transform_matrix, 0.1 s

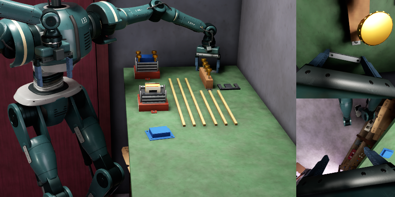R 291 -198 1051, 0 0 -100, 0 100 0, 110. L 175 785 814, 0 1 -100, -88 -47 -1, 96. Base. Camera 1599 -1023 1623, -66 64 -39, 70 72 0
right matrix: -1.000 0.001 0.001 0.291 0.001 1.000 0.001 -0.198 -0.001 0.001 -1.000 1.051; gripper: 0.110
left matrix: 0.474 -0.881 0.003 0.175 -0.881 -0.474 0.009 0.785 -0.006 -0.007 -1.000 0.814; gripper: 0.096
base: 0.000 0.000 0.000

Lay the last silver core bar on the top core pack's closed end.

right matrix: -1.000 0.001 0.001 0.291 0.001 1.000 0.002 -0.198 -0.001 0.002 -1.000 1.052
left matrix: 0.473 -0.881 0.003 0.175 -0.881 -0.473 0.009 0.785 -0.006 -0.006 -1.000 0.815; gripper: 0.083
